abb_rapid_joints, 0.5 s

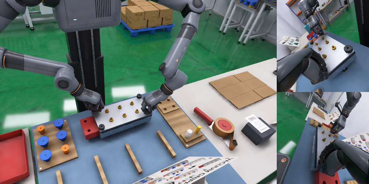R joints 3 59 -65 128 20 -37 8, 305 -78 102, -1 1 -100, 43 90 0, 19, tips 17 27 123, 25 62 124, 6 64 124, -14 43 57. L joints 48 68 -84 108 106 -35 -68, 421 177 103, 0 0 -100, 10 100 0, 19, tips 17 -28 123, 25 -63 123, 6 -64 125, -14 -43 56. Torso joints 859. Base. Camera 937 -230 821, -62 39 -68, 46 88 9
T_ROB_R: MoveAbsJ [3.1,59.0,-65.1,128.2,20.4,-37.0,8.3], vmax, fine, tool0;
T_ROB_R: g_MoveTo 19.2;
T_ROB_R: Set_thumb [16.9,27.2,123.5];
T_ROB_R: Set_index [24.9,62.3,124.1];
T_ROB_R: Set_middle [5.6,63.6,124.0];
T_ROB_R: Set_ring [-13.5,42.5,56.6];
T_ROB_L: MoveAbsJ [47.5,68.0,-83.5,107.7,105.9,-35.5,-67.7], vmax, fine, tool0;
T_ROB_L: g_MoveTo 18.8;
T_ROB_L: Set_thumb [17.5,-28.4,123.3];
T_ROB_L: Set_index [25.0,-63.2,123.4];
T_ROB_L: Set_middle [5.6,-64.2,124.5];
T_ROB_L: Set_ring [-13.5,-42.6,56.3];
Set_torso [859.3];
Set_base [0.0,0.0,0.0];

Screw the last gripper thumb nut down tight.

T_ROB_R: MoveAbsJ [-26.5,30.2,-50.3,122.7,-25.3,-52.4,43.2], vmax, fine, tool0;
T_ROB_R: g_MoveTo 4.5;
T_ROB_R: Set_thumb [20.0,46.6,118.2];
T_ROB_R: Set_index [24.1,54.6,122.0];
T_ROB_R: Set_middle [5.6,55.5,121.3];
T_ROB_R: Set_ring [-13.3,41.7,57.2];
T_ROB_L: MoveAbsJ [52.7,54.0,-81.1,92.9,109.1,-69.7,-107.4], vmax, fine, tool0;
T_ROB_L: g_MoveTo 3.9;
T_ROB_L: Set_thumb [17.8,-46.6,117.8];
T_ROB_L: Set_index [25.0,-58.2,122.1];
T_ROB_L: Set_middle [5.6,-54.7,121.0];
T_ROB_L: Set_ring [-13.4,-42.4,56.4];
